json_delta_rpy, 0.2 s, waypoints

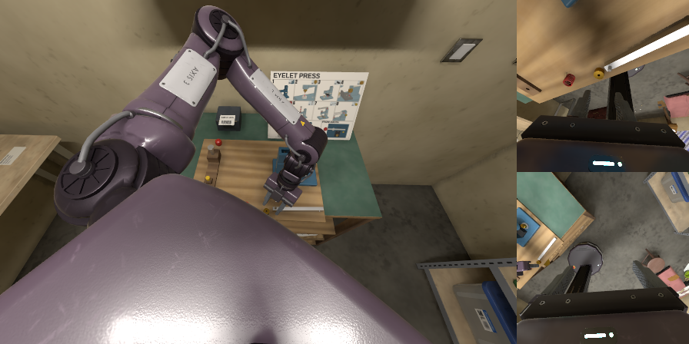R 416 -299 423, 0 0 -100, 0 -100 0, 110. L 294 137 96, -42 5 -90, 4 -100 -7, 44. Base. Head 40 59. Camera 108 42 686, 39 33 -86, 64 -77 0

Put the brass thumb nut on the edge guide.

{"right": {"position": {"x": -0.7, "y": 1.0, "z": 0.1}, "rotation": {"roll": 0.0, "pitch": -0.1, "yaw": 0.0}}, "left": {"position": {"x": -3.9, "y": 14.6, "z": -32.2}, "rotation": {"roll": -3.8, "pitch": 0.8, "yaw": -9.3}}, "base": {"forward": 0.0, "left": 0.1, "turn_left": 0.0}}
